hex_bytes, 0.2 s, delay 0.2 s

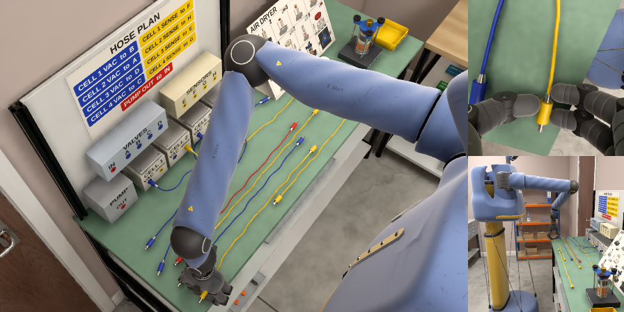R -75 1317 412, 0 100 0, 93 0 -38, 10, tips 0 -18 159, 15 14 160, -15 15 160. Base. Camera 1319, 0 83 56, 100 0 0

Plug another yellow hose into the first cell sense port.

800800800800800800F138008277F08008157F38007F27FA800800800
